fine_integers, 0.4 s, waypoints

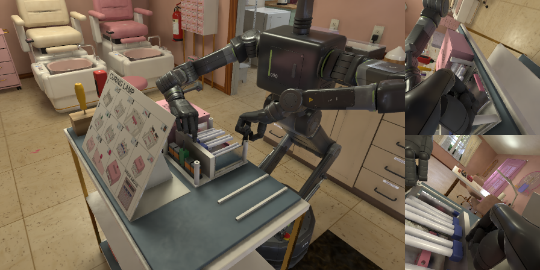R 543 22 109, 11 44 -89, 18 87 45, 0, tips 21 44 80, 17 47 124, 6 44 74, -10 40 66, -23 39 60. L 388 101 78, 44 -4 -90, 3 100 -3, 0, tips 21 -44 80, 17 -47 124, 6 -44 74, -10 -40 66, -22 -39 60. Base. Camera 979 608 577, -53 -66 -53, -79 62 2
54303,2220,10932,3151,29804,7088,0,2095,4405,8037,1720,4743,12425,594,4362,7423,-987,4042,6594,-2264,3911,5996,38810,10138,7823,296,26874,-554,0,2099,-4381,8045,1734,-4691,12423,627,-4355,7417,-990,-3996,6605,-2207,-3899,5983,0,0,0

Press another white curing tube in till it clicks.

53980,2072,8744,3099,30048,6641,0,2134,4378,8028,1889,3690,11949,622,4317,7465,-1003,4008,6601,-2225,3879,6053,38805,7562,8209,-1142,28802,-2663,0,2053,-4446,8022,1697,-4795,12490,626,-4355,7406,-1040,-4020,6672,-2174,-3877,6019,23,-2,-5
